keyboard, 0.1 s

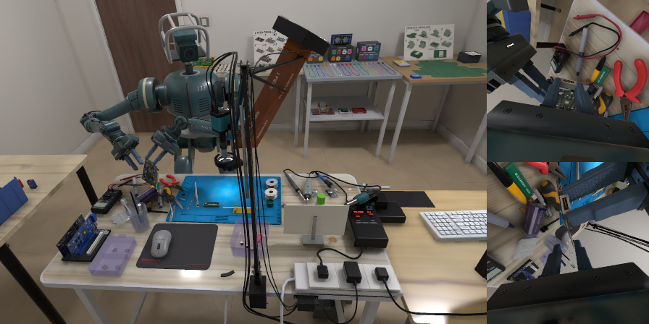R -473 612 965, 60 53 -59, 74 -64 18, 26. L -438 630 1026, -68 63 -38, 63 77 14, 29. Base. Camera 771, -3 54 84, 100 6 0

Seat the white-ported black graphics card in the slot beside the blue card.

R> d1 f1 s1 x4 L> x29
